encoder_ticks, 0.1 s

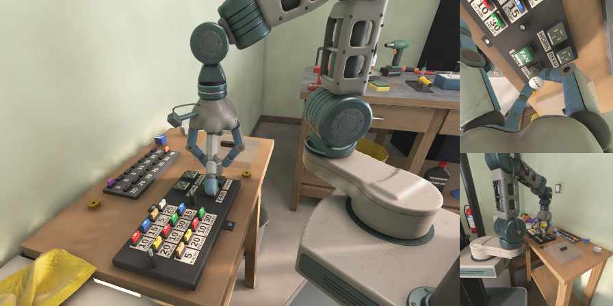R joints 13 -63 -7 126 0 60 96, 397 170 83, 0 0 -100, 69 -72 0, 160, tips 0 -126 136, 22 0 156, 0 127 135, -21 0 156. Torso joints 529. Base. Camera 20 482 387, 63 -60 -50, -69 -72 -2
2193,1333,1973,3486,2052,2736,3137,160,0,-126,136,22,0,156,0,127,135,-21,0,156,529,0,0,2048

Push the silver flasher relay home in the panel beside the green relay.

2190,1332,1974,3490,2058,2731,3146,160,0,-126,136,4,0,147,0,128,135,-4,0,147,529,0,0,2048
